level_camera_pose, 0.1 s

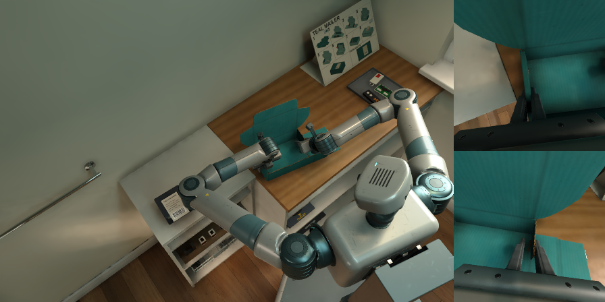R 222 1436 969, -27 77 58, 91 1 41, 24. L 35 1438 834, -9 97 21, 92 0 40, 9. Base. Camera 1455, -7 84 55, 100 9 0
R556859492473577558591501541024 L509860459491597521592500540009 B500500500

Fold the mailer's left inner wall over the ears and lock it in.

R557863493474579556591500541027 L509863459491598520592500540007
